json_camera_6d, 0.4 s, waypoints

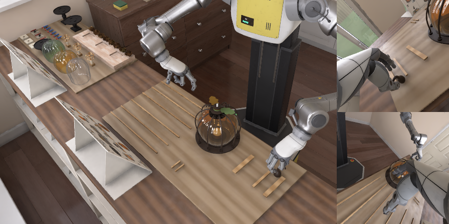R 56 -126 1470, 11 69 71, 88 25 -39, 104, tips 9 -10 133, 25 112 135, 6 113 135, -11 44 71. L 418 198 1252, 10 72 69, 86 -41 30, 44, tips 14 -21 134, 25 -81 135, 7 -81 136, -11 -43 71. Base. Camera 1903, -10 -72 -69
{"right": {"position": [0.056, -0.126, 1.470], "rotation": [0.453, -0.673, 0.585, 0.884, 0.255, -0.392], "gripper": 0.104, "thumb": [0.009, -0.010, 0.133], "index": [0.025, 0.112, 0.135], "middle": [0.006, 0.113, 0.135], "ring": [-0.011, 0.044, 0.071]}, "left": {"position": [0.418, 0.198, 1.252], "rotation": [-0.503, -0.558, 0.660, 0.858, -0.413, 0.304], "gripper": 0.044, "thumb": [0.014, -0.021, 0.134], "index": [0.025, -0.081, 0.135], "middle": [0.007, -0.081, 0.136], "ring": [-0.011, -0.043, 0.071]}, "base": [0.000, 0.000, 0.000]}

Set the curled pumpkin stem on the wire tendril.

{"right": {"position": [0.056, -0.126, 1.470], "rotation": [0.453, -0.673, 0.585, 0.884, 0.254, -0.392], "gripper": 0.104, "thumb": [0.009, -0.009, 0.133], "index": [0.025, 0.112, 0.135], "middle": [0.006, 0.113, 0.135], "ring": [-0.011, 0.044, 0.071]}, "left": {"position": [0.423, 0.232, 1.284], "rotation": [-0.502, -0.553, 0.665, 0.857, -0.417, 0.301], "gripper": 0.043, "thumb": [0.013, -0.021, 0.134], "index": [0.025, -0.081, 0.136], "middle": [0.007, -0.081, 0.136], "ring": [-0.011, -0.043, 0.071]}, "base": [0.000, 0.000, 0.000]}
